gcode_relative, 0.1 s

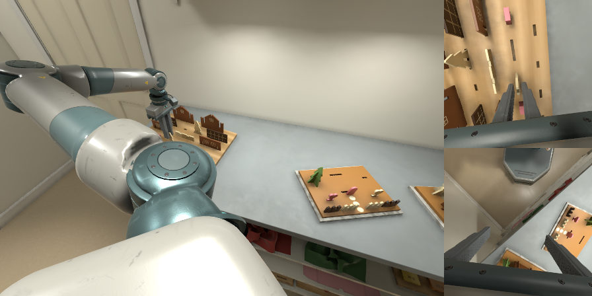R 601 -24 300, 0 0 -100, 0 100 0, 128. L 87 789 72, 0 0 -100, -74 -68 0, 18. Base. Head 69 43. Camera 83 81 604, 26 68 -68, 93 -36 0

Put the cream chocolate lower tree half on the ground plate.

G4 P0
